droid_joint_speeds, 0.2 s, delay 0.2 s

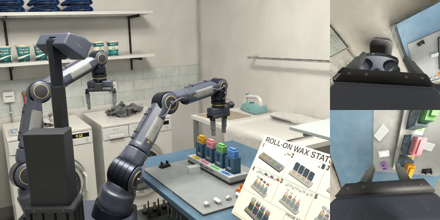R joints 21 33 -40 39 9 98 88, 429 -601 159, -1 0 -100, -66 75 1, 60. L joints -51 34 2 48 -14 113 48, 374 -56 311, 0 0 -100, 0 -100 0, 110. Torso joints 429. Base. Camera -1294 -471 622, 98 7 -20, 6 -100 -4

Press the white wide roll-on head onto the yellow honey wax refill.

[-0.03, 0.01, 0.02, 0.52, 0.00, -0.56, -0.05, 0.45, 0.00, 0.00, 0.00, 0.00, 0.00, 0.00, 0.00, 0.00, 0.000, 0.000, 0.000, 0.00]
